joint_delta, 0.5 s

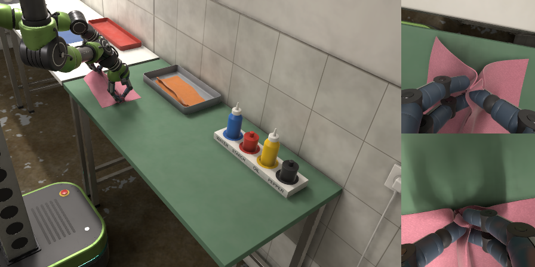R joints -39 -4 79 -36 -50 -118, 407 -24 17, 0 0 -100, -99 10 0, 0, tips 0 -11 142, 12 3 145, -12 3 144. L joints -9 -16 97 -13 -42 -160, 409 183 58, -1 0 -100, 100 8 -1, 0, tips 0 10 143, 12 -7 143, -12 -2 147. Torso joints 804. Base. Camera -189 -1252 845, 53 61 -59, 79 -61 8

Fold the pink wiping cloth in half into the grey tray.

R500486558520464468500t500514494i500485493m500488494 Lt500484492i500507497m500518490 B500500500
